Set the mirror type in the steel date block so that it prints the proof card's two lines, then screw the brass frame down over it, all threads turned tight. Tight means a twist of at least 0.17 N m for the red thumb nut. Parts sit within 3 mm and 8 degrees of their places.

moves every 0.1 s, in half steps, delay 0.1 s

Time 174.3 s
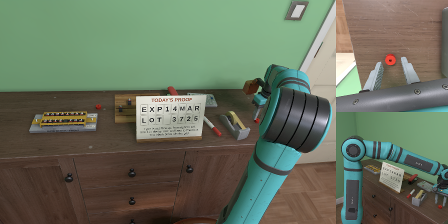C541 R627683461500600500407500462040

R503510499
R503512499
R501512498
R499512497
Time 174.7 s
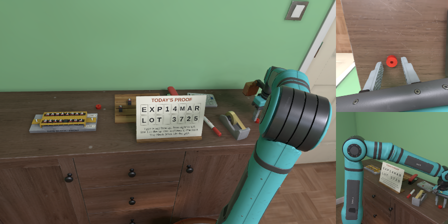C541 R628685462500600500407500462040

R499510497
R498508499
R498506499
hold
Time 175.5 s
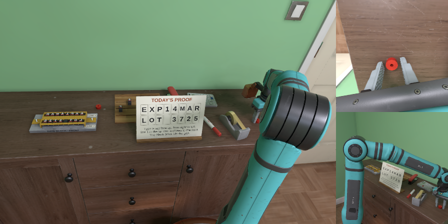C541 R628688461500600500407500462026

hold
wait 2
R498478499
R496454498
R487416501500498500500
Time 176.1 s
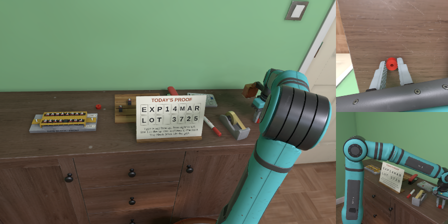C541 R628687461500600499407500462024

R469392502500492500500
R440382510500484500500
R412390513500476500500
R385408516500466500500
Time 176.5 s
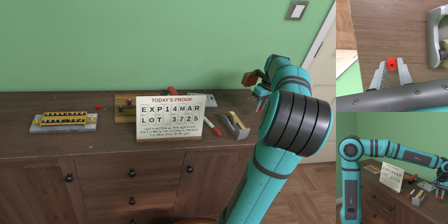C541 R624672462500600500409500459024

R367428516500460500500
R353450516502454501500
R348466513501452503500
R346480512500450503500
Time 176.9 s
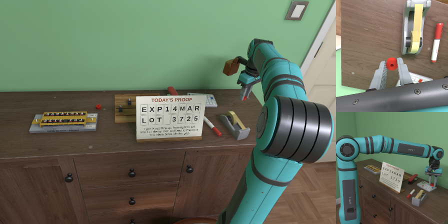C541 R603658465501600500420501440024

R346490509499450502500
R343496506501450501500
R342500502501450502500
R343500498500452503500
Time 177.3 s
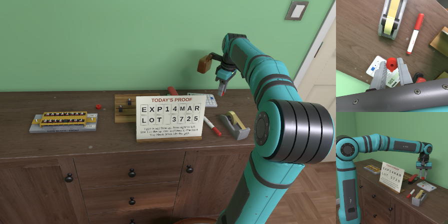C541 R573656467501600500444501417024

R344500495499452503500
R345500493499450503500
R345500489501450502500
R342500485501450502500
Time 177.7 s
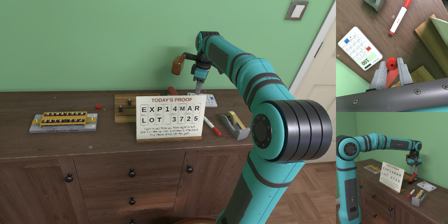C541 R547656467501600500471500404024

R344500484501450502500
R343500479498450502500
R346500477498450502500
R347500472500450502500
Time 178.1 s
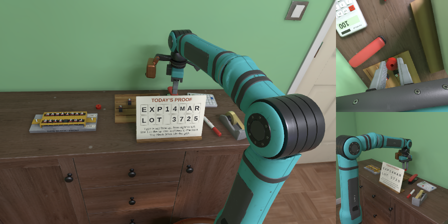C541 R520655464501600500500500400024

R347500471500452502500
R347500467500452502500
R348500464500450502500
R349502459500450502500
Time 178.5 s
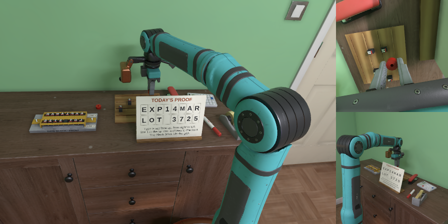C541 R494656459500600500528500404024

R350500456499450502500
R352502455499450502500
R354504452499450502500
R355512449499452502500
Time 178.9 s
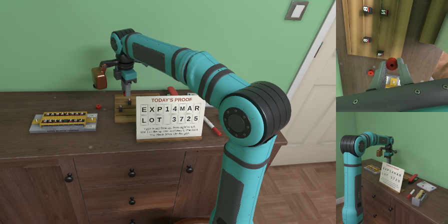C541 R468656452500600500555500417024

R359524446500456500500
R370546449500464500500
R387568454499472501500
R417582465499480501500
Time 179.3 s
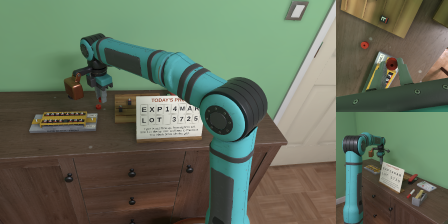C541 R445661443501600501574500433024

R449584475
R476572486
R492554493
R499530498
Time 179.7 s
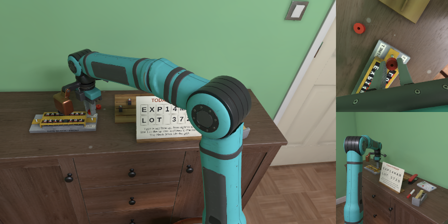C541 R436674440500600500578500438024

hold
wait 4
R503498498
R506498498
hold
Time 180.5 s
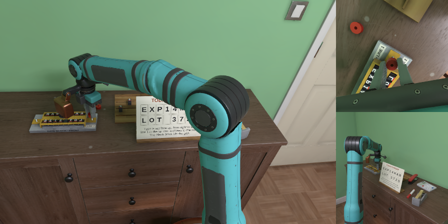C541 R435677440500600500578500438024

hold
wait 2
R502498499
R502502499500498500500
R502508499
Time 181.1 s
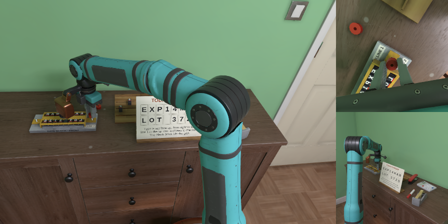C541 R436678440500600500578500438024

R502510499
R502512499
R502512499
R502512499
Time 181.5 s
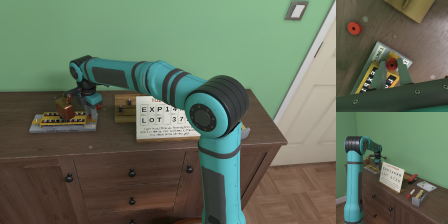C541 R436680440500600500579500438024

R502510499
R502510499
R502508499
R502496499
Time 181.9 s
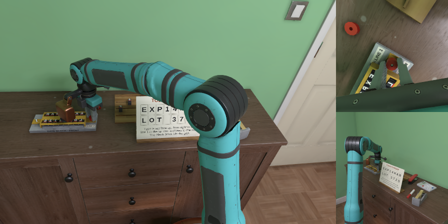C541 R436682440500600500579500438024

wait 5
R502496499501508502507
R502496499501542502500
R502496499501584502500
R501496499501614501500
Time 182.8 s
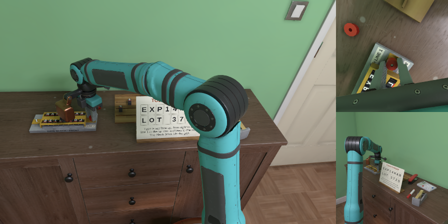C541 R436682440500600500575500433024

R501496498502626501500
R501496498502628501500
R501496498502628501500
R502496498502628500500
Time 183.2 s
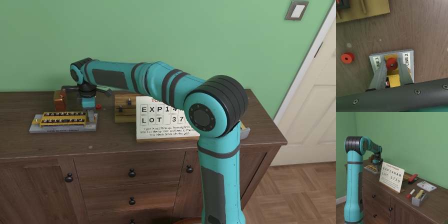C541 R436682440500600500514500401024

R502496498500622500510
R501496498500588500504
hold
R502500499
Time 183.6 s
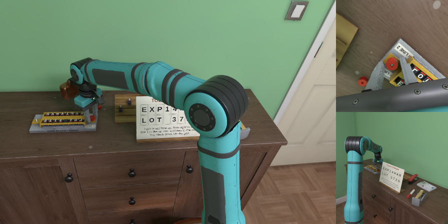C541 R436682440500600499446500416033

R500502500502494499500
R500502500502456499500
R502500499500416500500
R502498499501386502500
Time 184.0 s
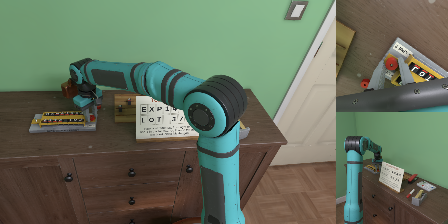C541 R436682440501600500446500416028

R504496498501374502500
R501496498500372500500
R502496498500370500500
R500498498500372500500
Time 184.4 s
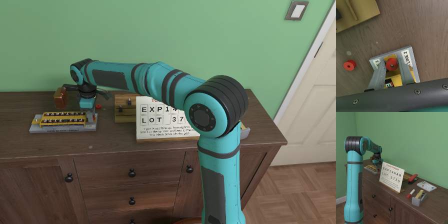C541 R436682440500600501514501401028

R503498499500386500500
R503498499500456500500
R501496498500538500493
R501496499500600500500
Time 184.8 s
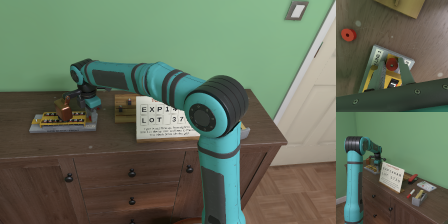C541 R436683440500600500570501429028

R501496498500624500500
R501496498500630500500
R501496498500630500500
R500496498500630500500
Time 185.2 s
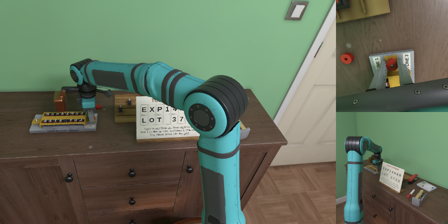C541 R436683440500600500514500401023

R500496498500614502500
R500496500500544502500
R502496499501462502505
R502496499500400500500
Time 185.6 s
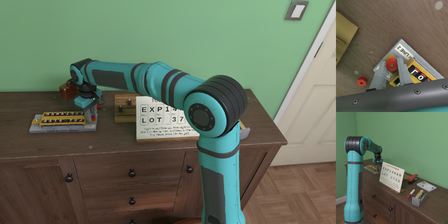C541 R436683440500600500452500413023

R501496497500374500500
R501496498500370500500
R502498498500370500500
R502498498500372500500
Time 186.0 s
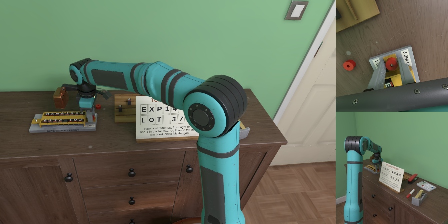C541 R436682440500600500514500401028

R503498499500384500500
R501496498500456500500
R501496498500538500493
R501496499500602500500
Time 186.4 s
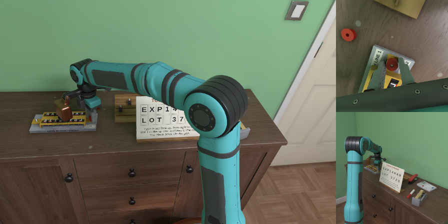C541 R436683440500600500571500429028

R501498498500624500500
R501498498499628502500
R501498498501628503497
R502498498502630500500
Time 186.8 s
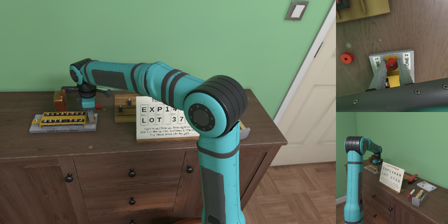C541 R436682440500600500514500401024

R502498500500616500500
R502496500500544500500
R502496499500462500504
R502496499500400500500
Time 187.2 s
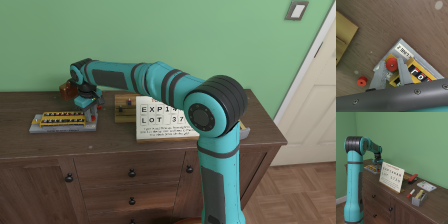C541 R436683440500600500453500412024

R501498497500376500500
R501498498500370502500
R502498498500370502500
R502496498500372500500
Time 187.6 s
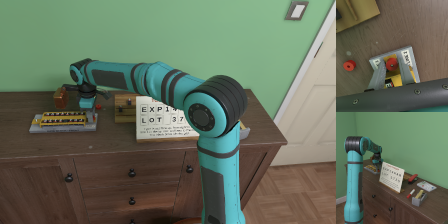C541 R436683440500600500514500401028

R501496498500386500500
R501496498500456500500
R501498498500538500493
R503498500500600500500
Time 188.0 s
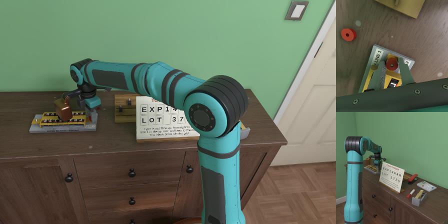C541 R436682440500600500570500429028

R501498498500624500500
R501498498500630500500
R503498499500630500500
R502498498500630500500
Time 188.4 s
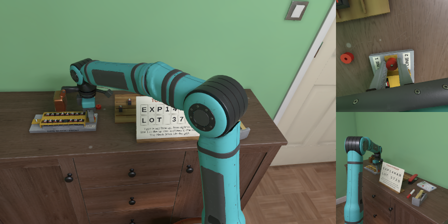C541 R436682440500600500514500401023

R502498498502622500500
R502498500502586500500
hold
R502496499500514500500
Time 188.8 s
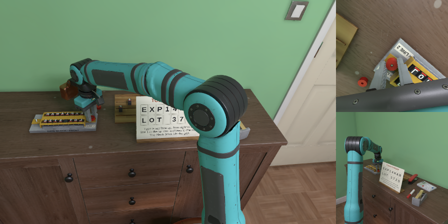C541 R436682440500600500451500413023

hold
hold
R502496499501456502505
R502496499501414502500
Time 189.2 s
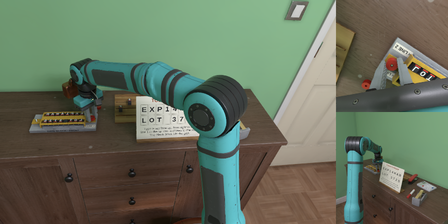C541 R436682440500600500441500419023

R502498499500382500500
R501498497500374500500
R501498498500372500500
R502496498500370500500
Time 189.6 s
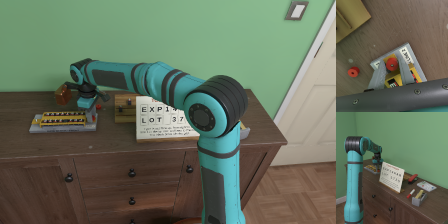C541 R436682440500600500485500401028

R502496498500370500500
R501498498500384500500
R501498498500456500500
R501498498500538500493
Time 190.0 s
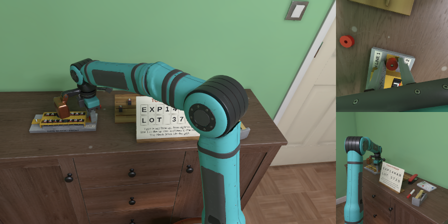C541 R436682440500600500565500424028

R501496499500602500500
R501496498500624500500
R501496498500630500500
R503496499500630500500
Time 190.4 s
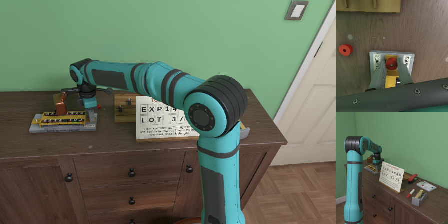C541 R436683440500600500532500405024

R502496498500630500497
R502496500500614500497
R502496500500544502497
R502496499501462502504
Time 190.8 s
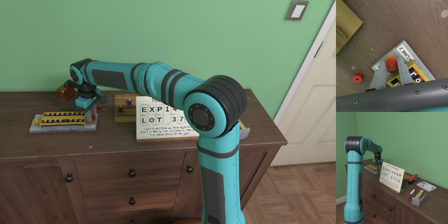C541 R436683440500600500459500409024

R502496499501400502500
R501496497500376500500
R501498498500370500500
R502498498500370500500
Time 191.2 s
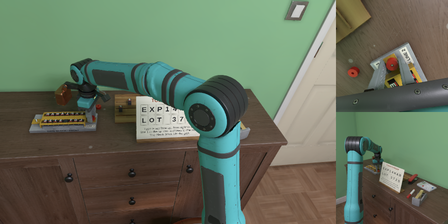C541 R436682440500600500494500400028

R502498498500370500500
R503496499500386500500
R501496498500456500500
R501496498500538500493
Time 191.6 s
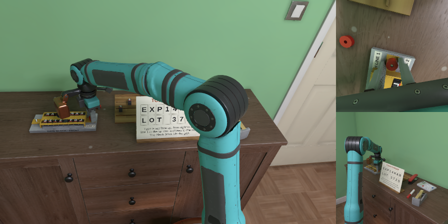C541 R436683440500600500565500424028

R501498499500600500500
R501498498500624500500
R501498498500630500500
R501498498500630500500
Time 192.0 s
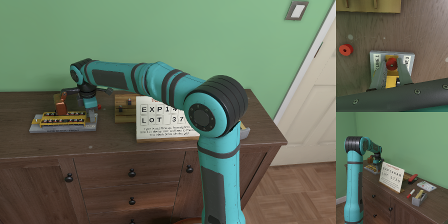C541 R436682440500600500542500409023

R502498498502630500500
R502498500502616500500
R502498500500544502500
R502496499500462500505
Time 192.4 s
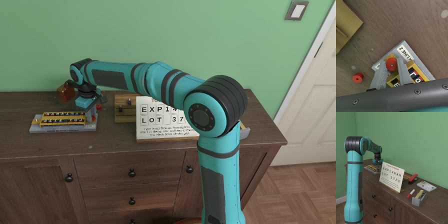C541 R436682440500600500459500409023

R502496499500398500500
R501496497502376499500
R501498498500370500500
R502498498500370500500
